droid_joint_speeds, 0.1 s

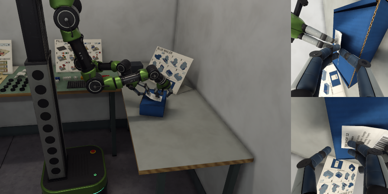R joints 1 11 93 8 -57 -153, 638 -163 905, 17 42 -89, -94 35 -1, 40, tips 0 -29 145, 12 28 147, -12 28 146. L joints -43 6 97 -6 -84 19, 535 -127 916, 79 -35 -50, -46 20 -86, 0, tips 0 7 145, 12 -6 147, -12 -7 146. Torso joints 676. Base. Camera 145 -1480 1613, 24 85 -46, 97 -25 4

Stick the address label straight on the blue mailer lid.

[0.00, 0.00, 0.00, 0.00, 0.00, 0.00, 0.68, 0.000, 0.000, 0.000, 0.000, 0.000, 0.000, 0.000, 0.000, 0.000, 0.00, 0.00, 0.00, 0.00, 0.00, 0.00, 1.00, 0.000, 0.000, 0.000, 0.000, 0.000, 0.000, 0.000, 0.000, 0.000, 0.000, 0.000, 0.000, 0.00]
